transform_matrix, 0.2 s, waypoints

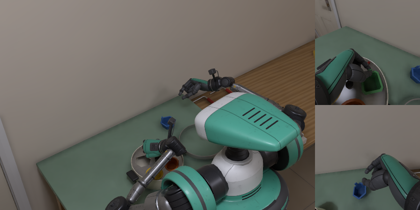R 622 -244 1000, 16 83 -53, 98 -19 1, 5, tips 15 32 124, 16 62 126, 6 43 74, -10 40 66, -21 39 60. L 485 25 937, 48 -43 -77, -64 -77 3, 0, tips 15 -41 124, 16 -55 126, 7 -45 62, -10 -42 56, -22 -41 51. Base. Camera -604 763 2286, 62 -44 -65, -59 -81 -2
right matrix: 0.092 0.982 0.164 0.622 0.521 -0.187 0.833 -0.244 0.849 0.009 -0.529 1.000; gripper: 0.005; thumb: 0.015 0.032 0.124; index: 0.016 0.062 0.126; middle: 0.006 0.043 0.074; ring: -0.010 0.040 0.066; little: -0.021 0.039 0.060
left matrix: 0.599 -0.643 0.477 0.485 -0.481 -0.766 -0.426 0.025 0.640 0.026 -0.768 0.937; gripper: 0.000; thumb: 0.015 -0.041 0.124; index: 0.016 -0.055 0.126; middle: 0.007 -0.045 0.062; ring: -0.010 -0.042 0.056; little: -0.022 -0.041 0.051
base: 0.000 0.000 0.000

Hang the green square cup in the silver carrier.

right middle: 0.006 0.043 0.073
left matrix: 0.600 -0.642 0.478 0.486 -0.481 -0.766 -0.425 0.025 0.639 0.025 -0.769 0.926; thumb: 0.016 -0.052 0.121; index: 0.018 -0.044 0.122; little: -0.021 -0.041 0.051
